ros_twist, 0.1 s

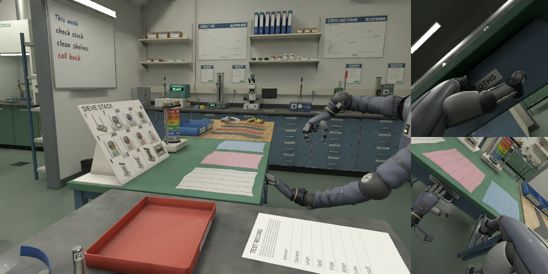R 453 -180 903, 0 0 -100, 100 -2 0, 50, tips 15 14 124, 23 79 126, 6 79 126, -10 40 66, -21 39 59. L 691 2 683, 93 0 -38, -38 0 -93, 34, tips 109 -34 67, 23 -80 105, 5 -84 111, -14 -78 106, -29 -83 107. Base. Camera 621 1261 1150, 26 -95 -18, -97 -26 1

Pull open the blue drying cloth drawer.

right_twist: {linear: {x: 0.000, y: 0.000, z: 0.000}, angular: {x: 0.00, y: 0.00, z: 0.00}}
right_gripper: {position: 0.050}
right_thumb: {thumb_x: 0.000, thumb_y: 0.000, thumb_z: 0.000}
right_index: {index_x: 0.000, index_y: 0.000, index_z: 0.000}
right_middle: {middle_x: 0.000, middle_y: 0.000, middle_z: 0.000}
right_ring: {ring_x: 0.000, ring_y: 0.000, ring_z: 0.000}
right_little: {little_x: 0.000, little_y: 0.000, little_z: 0.000}
left_twist: {linear: {x: -0.004, y: -0.003, z: -0.027}, angular: {x: 0.00, y: 0.00, z: 0.00}}
left_gripper: {position: 0.033}
left_thumb: {thumb_x: 0.000, thumb_y: 0.000, thumb_z: 0.000}
left_index: {index_x: 0.000, index_y: 0.000, index_z: 0.000}
left_middle: {middle_x: 0.000, middle_y: 0.000, middle_z: 0.000}
left_ring: {ring_x: 0.000, ring_y: 0.000, ring_z: 0.000}
left_little: {little_x: 0.000, little_y: 0.000, little_z: 0.000}
cmd_vel: {linear: {x: 0.000, y: 0.000}, angular: {z: 0.00}}
